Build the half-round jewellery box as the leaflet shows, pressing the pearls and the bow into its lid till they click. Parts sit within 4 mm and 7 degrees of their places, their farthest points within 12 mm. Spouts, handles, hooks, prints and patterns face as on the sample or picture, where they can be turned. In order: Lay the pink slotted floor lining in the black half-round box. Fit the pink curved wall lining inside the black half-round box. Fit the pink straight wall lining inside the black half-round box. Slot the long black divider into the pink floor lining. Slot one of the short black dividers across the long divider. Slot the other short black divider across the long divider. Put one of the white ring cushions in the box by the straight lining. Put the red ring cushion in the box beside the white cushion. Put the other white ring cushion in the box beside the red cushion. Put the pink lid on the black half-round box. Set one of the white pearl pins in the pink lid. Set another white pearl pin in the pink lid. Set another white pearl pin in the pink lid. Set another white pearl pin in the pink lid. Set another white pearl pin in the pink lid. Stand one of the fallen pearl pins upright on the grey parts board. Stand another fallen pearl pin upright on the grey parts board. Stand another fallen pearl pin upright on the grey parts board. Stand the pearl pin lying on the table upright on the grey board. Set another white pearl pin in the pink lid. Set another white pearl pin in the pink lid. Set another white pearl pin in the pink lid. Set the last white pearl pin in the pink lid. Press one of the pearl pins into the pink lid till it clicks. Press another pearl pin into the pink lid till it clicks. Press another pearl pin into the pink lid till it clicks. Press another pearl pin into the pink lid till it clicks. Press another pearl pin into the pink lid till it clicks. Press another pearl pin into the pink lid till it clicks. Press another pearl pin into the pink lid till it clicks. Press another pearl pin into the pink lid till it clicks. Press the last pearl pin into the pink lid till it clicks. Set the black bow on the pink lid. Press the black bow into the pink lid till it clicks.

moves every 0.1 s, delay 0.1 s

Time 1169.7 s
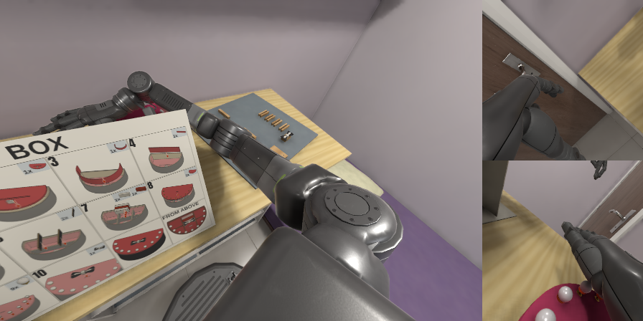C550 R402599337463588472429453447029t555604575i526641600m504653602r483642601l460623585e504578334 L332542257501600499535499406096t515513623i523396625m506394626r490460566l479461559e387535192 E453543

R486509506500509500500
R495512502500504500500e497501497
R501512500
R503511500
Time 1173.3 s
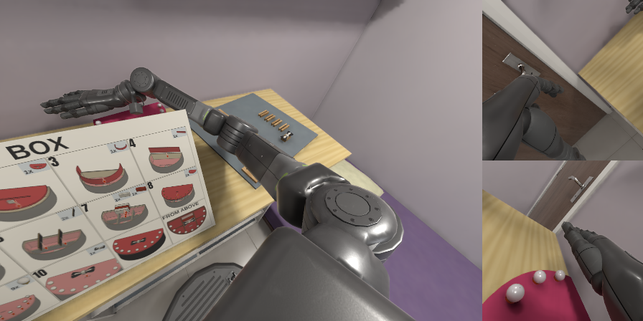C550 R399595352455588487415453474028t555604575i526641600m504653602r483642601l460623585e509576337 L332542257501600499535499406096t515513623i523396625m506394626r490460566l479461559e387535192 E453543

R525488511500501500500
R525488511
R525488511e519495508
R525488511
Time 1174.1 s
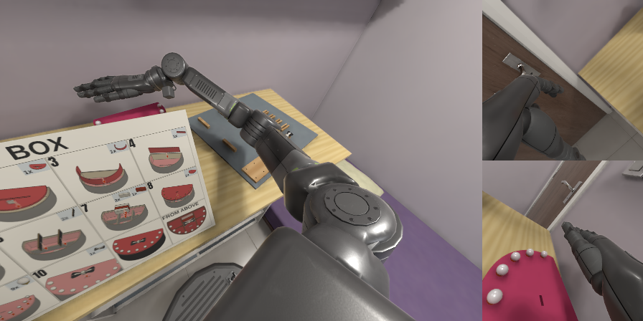C550 R418586362455588487415453475028t555604575i526641600m504653602r483642601l460623585e525574343 L332542257501600499535499406096t515513623i523396625m506394626r490460566l479461559e387535192 E453543

R525488511
R524488511
R521489510499501500500
R517491507
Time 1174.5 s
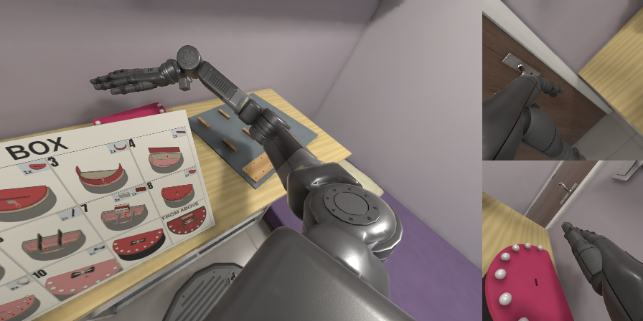C550 R428581367455588487415453475028t555604575i526641600m504653602r483642601l460623585e532573345 L332542257501600499535499406096t515513623i523396625m506394626r490460566l479461559e387535192 E453543

R510495504
R504497501
hold
hold
hold
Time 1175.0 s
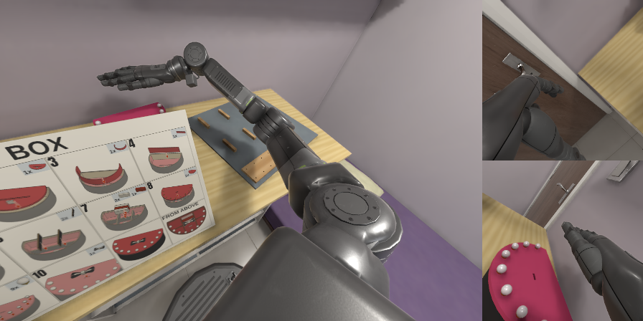C550 R431580369455588487415453476028t555604575i526641600m504653602r483642601l460623585e535572346 L332542257501600499535499406096t515513623i523396625m506394626r490460566l479461559e387535192 E453543

hold
hold
R500498499
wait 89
R507499500501501499500
R513499500500503499500e515497502
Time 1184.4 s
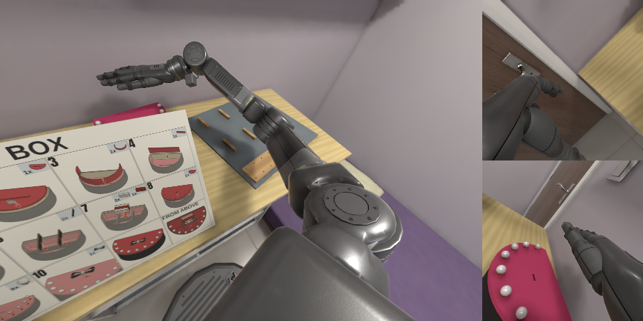C550 R431580369455588487415453476028t555604575i526641600m504653602r483642601l460623585e535572346 L332542257501600499535499406096t515513623i523396625m506394626r490460566l479461559e387535192 E453543

R524498501500506498500
R533498501500509497500
R543498502499511495500
R550498502498513495500
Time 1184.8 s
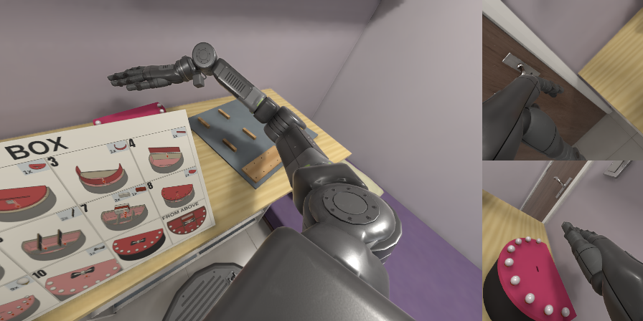C550 R441580369457590492411456485028t555604575i526641600m504653602r483642601l460623585e551570346 L332542257501600499535499406096t515513623i523396625m506394626r490460566l479461559e387535192 E453543

R555497503498514494500
R557497502498515494500
R557498503498515494500
R556499503498515494500
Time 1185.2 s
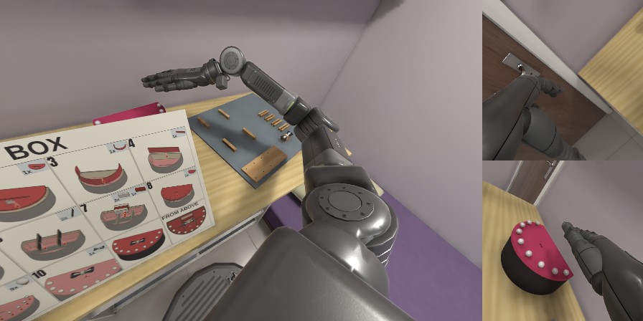C550 R461579371463593497407463502028t555604575i526641600m504653602r483642601l460623585e568566343 L332542257501600499535499406096t515513623i523396625m506394626r490460566l479461559e386535192 E453543

R557500503498515494500
R556500502498515494500
R557502502498515494500
R557503503498515494500
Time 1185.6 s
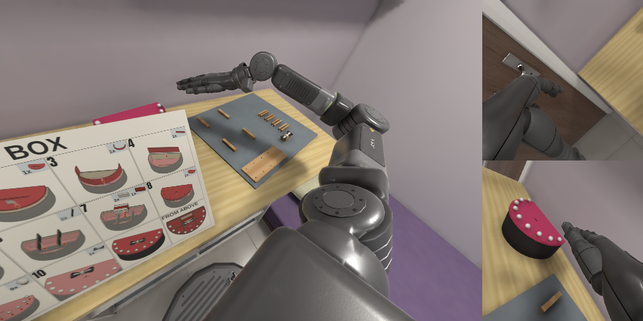C550 R484579373470595502407470523028t555604575i526641600m504653602r483642601l460623585e590554334 L332542258501600499535499406096t515513623i523396625m506394626r490460566l479461559e386535192 E453543

R557504503498515494500e532461466
R556505503498515494500e526465466
R556505503497515494500
R557507504497515493500
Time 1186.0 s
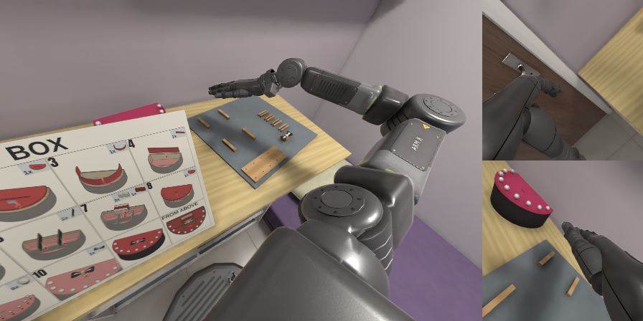C550 R507582375478597505412478543028t555604575i526641600m504653602r483642601l460623585e604538320 L332542258501600499535499406096t515513623i523396625m506394626r490460566l479461559e386535192 E453543

R556507504498515494500
R556507503498515494500
R555507503498514494500
R556507503497515494500
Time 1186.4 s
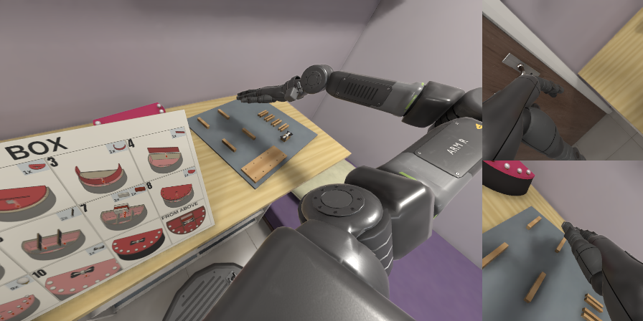C550 R533586377489599505424488564028t555604575i526641600m504653602r483642601l460623585e611525304 L332542258501600499535499406096t515513623i523396625m506394626r490460566l479461559e386535192 E453543

R554507504497514494500
R553507504497514494500
R546507503497512495500
R537506501498510496500
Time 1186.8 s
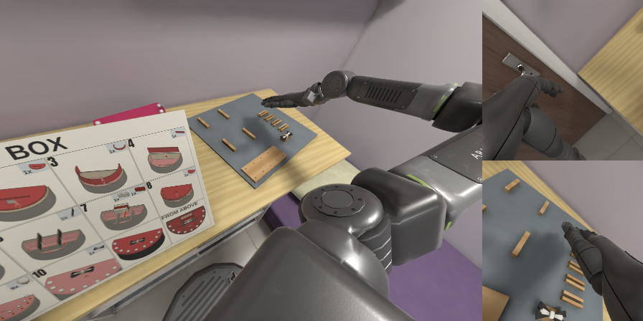C550 R553589379496600502436496576028t555604575i526641600m504653602r483642601l460623585e612521298 L332542258501600499535499406096t515513623i523396625m506394626r490460566l479461559e386535192 E453543

R524506501499506497500
R512506500499503499500
R504505499
hold
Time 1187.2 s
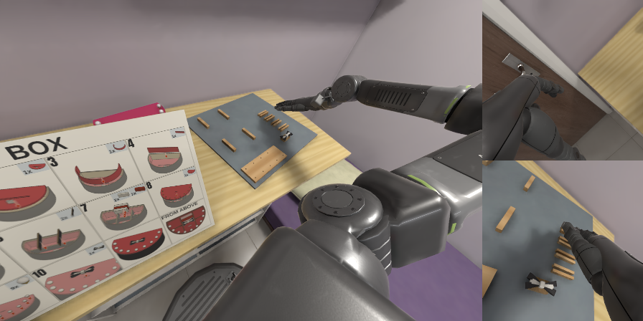C550 R564592380500600500444500583028t555604575i526641600m504653602r483642601l460623585e613519295 L332542258501600499535499406096t515513623i523396625m506394626r490460566l479461559e386535192 E453543

hold
R500499499
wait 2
Ri500502497r500501499
Rt509494503i500499502m500498502
Rt522470518i499488511m501488510r500482513l500494506
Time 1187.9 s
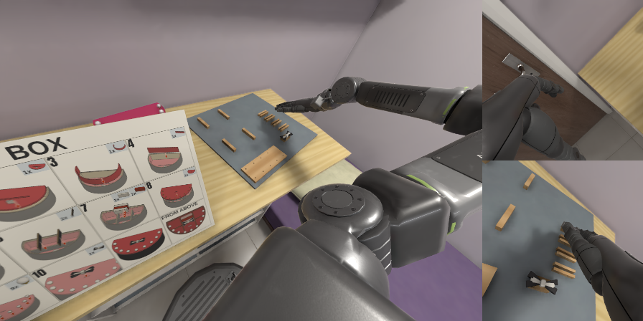C550 R564593380500600500444500583028t556604575i526641600m504653602r483642601l460623585e613520295 L332542258501600499535499406096t515513623i523396625m506394626r490460566l479461559e386535192 E453543

Rt516440537i498476519m502472519r503434518l505463519
Rt485416545i498474518m502465519r506404487l514427505
Rt446412533i499476514m501466513r507422452l517426472
Rt447439514r504463452l509455458
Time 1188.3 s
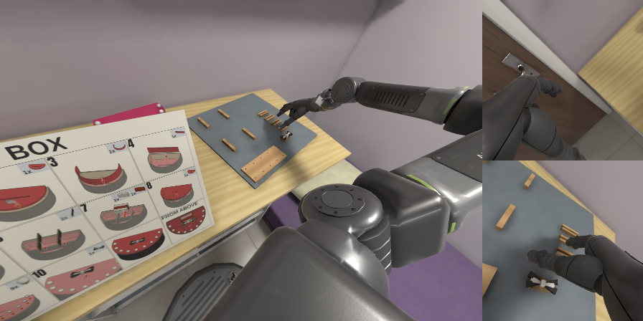C550 R564593380500600500444500583069t566535618i524616620m506621622r488557608l473566600e613520295 L332542258501600499535499406096t515513623i523396625m506394626r490460566l479461559e386535192 E453543

Rt466467499l506488472
Rt489488497r500499493l504500491
Rt492496499r500501495l501500496
hold
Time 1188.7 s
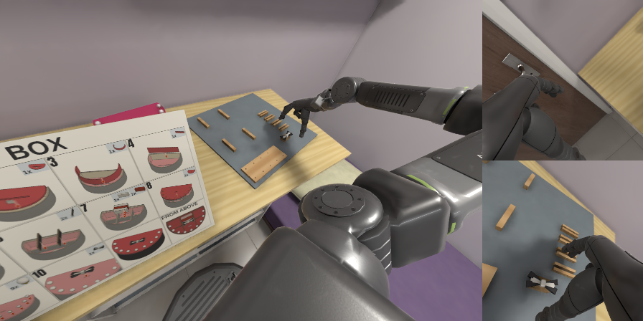C550 R564593380500600500444500583096t520488623i524606624m506607626r490539569l478539563e613520295 L332542258501600499535499406096t515513623i523396625m506394626r490460566l479461559e386535192 E453543

Rr500500498
Rr500500499
hold
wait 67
Re503506499
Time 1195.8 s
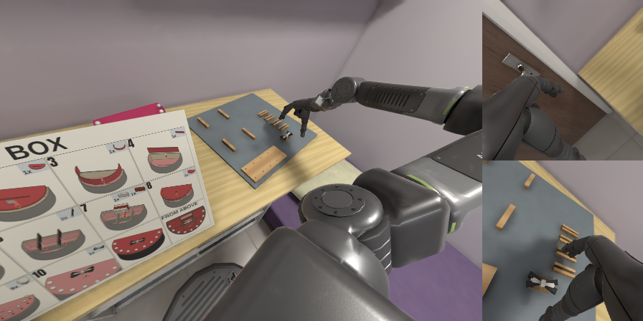C550 R564593380500600500444500583096t515488623i524606624m506607626r490540566l479539560e613520295 L332542258501600499535499406096t515513623i523396625m506394626r490460566l479461559e386535192 E453543

Re507515498
Re509521497
Re508523498
Re508524498
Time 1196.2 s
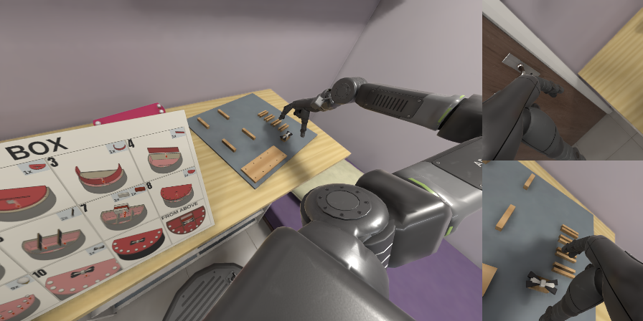C550 R564593380500600500444500583096t515488623i524606624m506607626r490540566l479539560e615525295 L332542258501600499535499406096t515513623i523396625m506394626r490460566l479461559e386535192 E453543

Re507524499
Re506522499
hold
hold
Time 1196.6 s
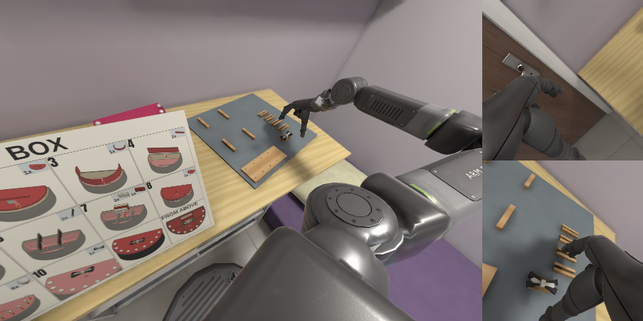C550 R564593380500600500444500583096t515488623i524606624m506607626r490540566l479539560e618534294 L332542258501600499535499406096t515513623i523396625m506394626r490460566l479461559e386535192 E453543

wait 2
R500500499500499499500t500504501i500493501m500495499
R500502499501498499500t500510501i500487501m500490499
R500503499501497500500t500510501i500486501m500489500
R499502498500496500500t500512500i500488500m500487500
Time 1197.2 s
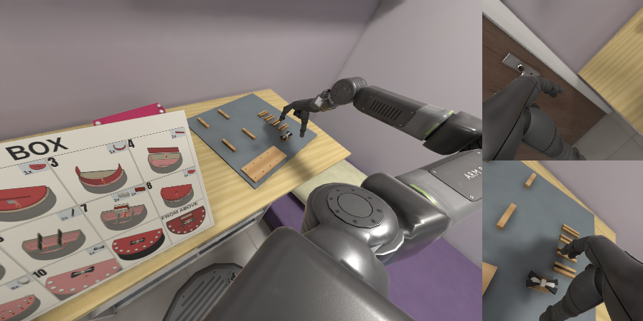C550 R564594380501600500442500582087t515495624i524595626m506599625r490540566l479539560e618535294 L332542258501600499535499406096t515513623i523396625m506394626r490460566l479461559e386535192 E453543

R499502498500496500500t499512500i500488500m500487500
R499502499500496500500t499512500i500489500m500488500
R500503499500496500500t500513500i500489500m500488500
R499503499500496500500t500511500i500488500m500488500
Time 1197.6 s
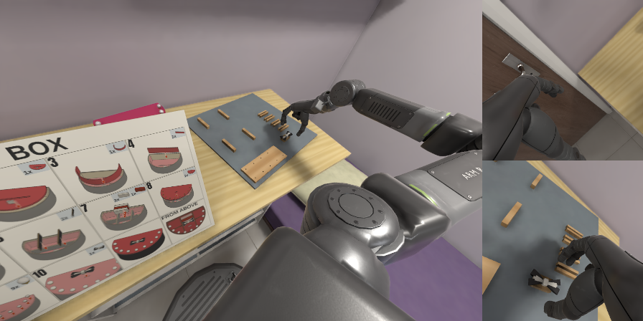C550 R564595380501600500438500579062t515507624i524582626m506586625r490540566l479539560e618536295 L332542258501600499535499406096t515513623i523396625m506394626r490460566l479461559e386535192 E453543

R499503498500497500500t500510500i500495500m500488500
R499502498500497500500t500508500i500495500m500495500
R500502498500496500500t500503500m500496500
R500502499500496500500t500503500
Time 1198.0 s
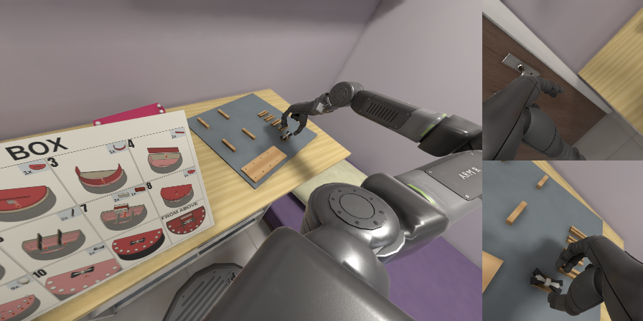C550 R563597379501600500434500575036t515521625i524572626m506572625r490540566l479539560e618538295 L332542258501600499535499406096t515513623i523396625m506394626r490460566l479461559e386535192 E453543

R500503499501496500500t501509498i499494499m500494499r500500499l500500499
R499503498501497500500t500502500i500499500m501499500r500500501
R499502498500497500500r500500501
R500502498500496500500r500500501
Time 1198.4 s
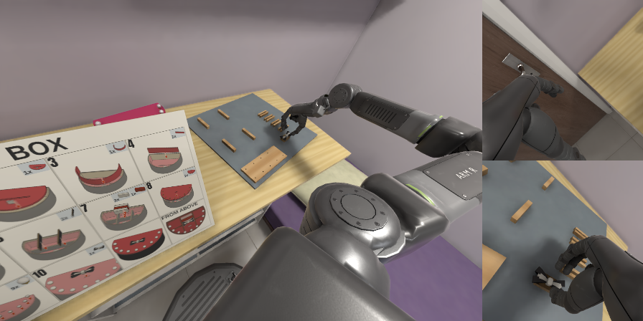C550 R563598379501600501431500572026t515527624i524568625m506568625r490540565l478539559e618539296 L332542258501600499535499406096t515513623i523396625m506394626r490460566l479461559e386535192 E453543

R500503499500496500500m500501500
R499503499500497500500i500501500
R499505499500498500500
R500507498
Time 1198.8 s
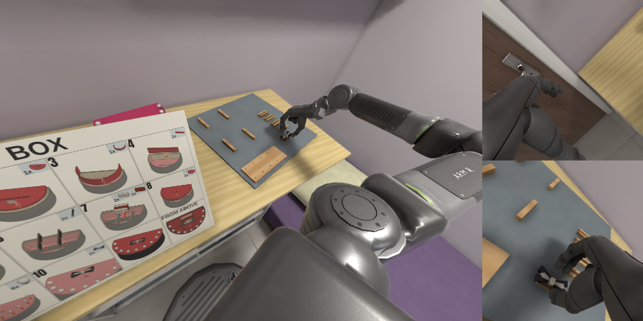C550 R563600379501600500427500568031t515524624i524570626m507570625r490540566l478539559e618540296 L332542258501600499535499406096t515513623i523396625m506394626r490460566l479461559e386535192 E453543

R500508499
R500507499
R500504499
hold
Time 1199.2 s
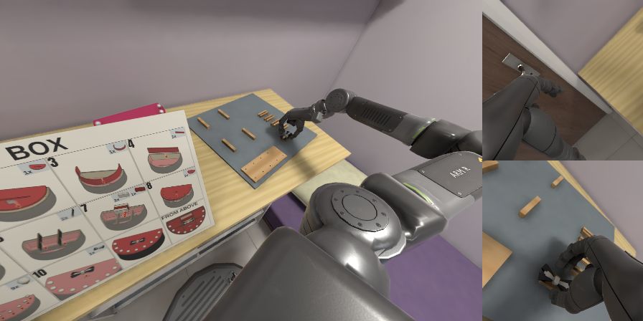C550 R563603379500600500426500568032t515524625i524570626m507570625r490540566l478539559e618540297 L332542258501600499535499406096t515513623i523396625m506394626r490460566l479461559e386535192 E453543

R500499499
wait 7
Rt500506500i500494500m500496500
hold
Ri500494500m500496500
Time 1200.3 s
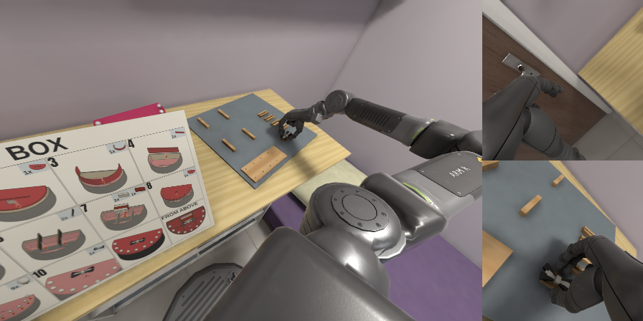C550 R563604379501600500426500568027t515526625i524568626m507568625r490540566l478539559e618540297 L332542258501600499535499406096t515513623i523396625m506394626r490460566l479461559e386535192 E453543

Rt500500499i500499500m500495500
Rt500501499i500498499m499500500
Rt501507498i499496498m500499499r500500499
Rt501513497i499493498m500497498r500500497l501501498
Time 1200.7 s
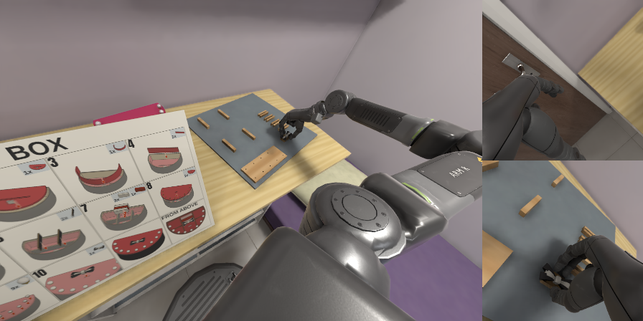C550 R563604379501600500426500568023t515527624i524565625m506566625r490540566l478539559e618540297 L332542258501600499535499406096t515513623i523396625m506394626r490460566l479461559e386535192 E453543

Rt501516496i499492498m500494498
Rt501514496r500500497l501501497
Rt502512497r500500497
Rr500500497l500500498
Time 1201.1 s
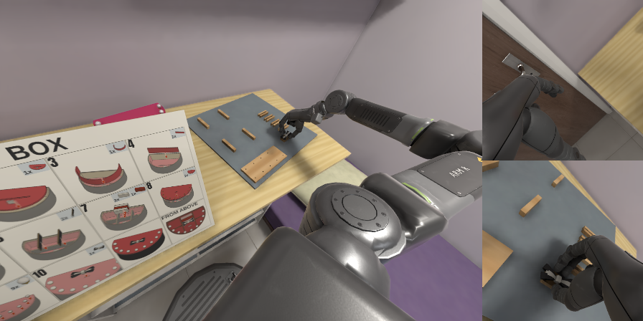C550 R563604379501600500426500568018t514531623i524564625m506565625r490540563l479540557e618540297 L332542258501600499535499406096t515513623i523396625m506394626r490460566l479461559e386535192 E453543

Rr500500497l500500498
hold
Rt501511497i499493498m500495498r500500497l500501498
hold
Rr500501498l500501498
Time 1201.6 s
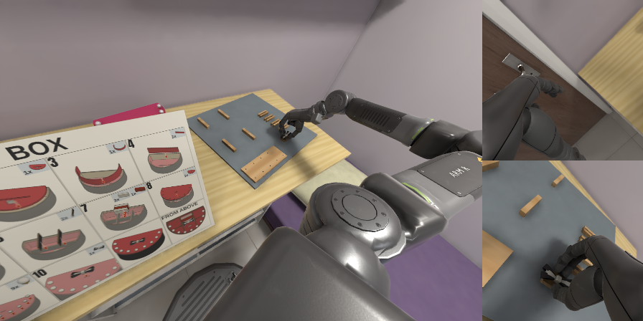C550 R563604379501600500426500568017t515532624i524563625m506564625r490540559l479540554e618540297 L332542258501600499535499406096t515513623i523396625m506394626r490460566l479461559e386535192 E453543

hold
hold
Rt502511497m499495498r499501499l500501499
hold
hold
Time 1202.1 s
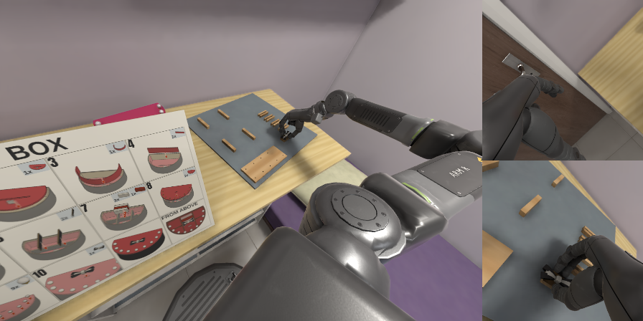C550 R563604379501600500426500568017t514532624i524563625m506564624r490541557l478541552e618540297 L332542258501600499535499406096t515513623i523396625m506394626r490460566l479461559e386535192 E453543

R500494499r500501499
R499488499
R494481498
R486478497e499499502
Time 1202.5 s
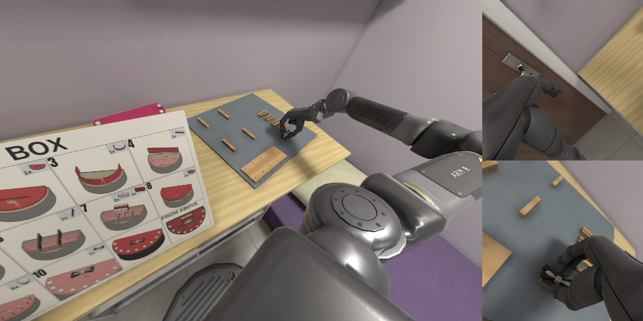C550 R563602379500600500427500568016t515532624i524563625m506564624r490542556l478542551e618540297 L332542258501600499535499406096t515513623i523396625m506394626r490460566l479461559e386535192 E453543

R471478495e496498508
R457481494500501500500e493497515
R449483493e490498522
R446482492
